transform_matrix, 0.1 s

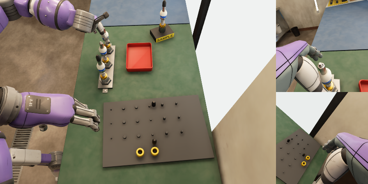R 417 -46 381, 0 0 -100, 100 0 0, 96, tips 15 -12 123, 21 106 124, 4 106 125, -13 107 122. L 504 497 138, 33 9 -94, 25 -97 0, 96, tips 15 11 123, 24 -104 124, 6 -106 125, -10 -40 66. Base. Camera 558 -250 806, 6 51 -86, 98 -18 -4
right matrix: 0.000 1.000 0.002 0.417 1.000 0.000 0.002 -0.046 0.002 0.002 -1.000 0.381; gripper: 0.096; thumb: 0.015 -0.012 0.123; index: 0.021 0.106 0.124; middle: 0.004 0.106 0.125; ring: -0.013 0.107 0.122
left matrix: 0.909 0.249 0.334 0.504 0.234 -0.968 0.087 0.497 0.345 -0.001 -0.939 0.138; gripper: 0.096; thumb: 0.015 0.011 0.123; index: 0.024 -0.104 0.124; middle: 0.006 -0.106 0.125; ring: -0.010 -0.040 0.066
base: 0.000 0.000 0.000

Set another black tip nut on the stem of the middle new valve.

left matrix: 0.915 0.241 0.324 0.507 0.228 -0.971 0.079 0.491 0.334 0.002 -0.943 0.158; gripper: 0.073; thumb: 0.015 -0.006 0.124; index: 0.024 -0.089 0.125; middle: 0.006 -0.094 0.125; ring: -0.010 -0.040 0.065
